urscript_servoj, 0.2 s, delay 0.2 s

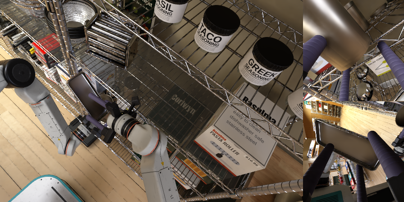R joints 62 54 120 117 109 54 -31, 529 7 305, 0 94 -34, 87 -17 -47, 82. L joints 75 14 38 95 -158 -132 159, 634 82 7, 99 0 14, 7 -87 -49, 100. Torso joints 739. Camera 338 -263 937, 47 19 -86, 63 -76 17
servoj([1.0829, 0.9422, 2.0936, 2.0370, 1.9052, 0.9378, -0.5494]) # right
rq_move(75) # right
servoj([1.3068, 0.2526, 0.6581, 1.6547, -2.7557, -2.3033, 2.7802]) # left
rq_move(35) # left
set_torso([0.739])

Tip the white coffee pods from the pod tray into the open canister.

servoj([1.3262, 0.9460, 2.0051, 1.8992, 1.7271, 1.2897, -0.5597]) # right
rq_move(108) # right
servoj([1.3554, 0.1941, 0.6106, 1.5425, -2.7601, -2.1468, 2.7646]) # left
rq_move(73) # left
set_torso([0.738])
